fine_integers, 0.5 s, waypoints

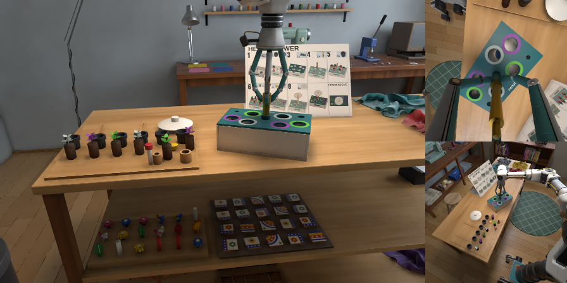R 548 -557 155, 0 1 -100, 95 -32 0, 19, tips 0 -16 198, 15 6 199, -12 9 199. Base. Camera -301 -303 408, 91 -9 -41, -11 -99 -2
54818,-55656,15462,-25435,-18302,-84,1890,0,-1592,19791,1478,623,19886,-1249,932,19854,0,0,0

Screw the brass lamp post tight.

54835,-55719,15486,-26553,-16585,-20,1627,100,519,18993,-2027,-170,18386,1005,-1512,18553,-2,-3,0
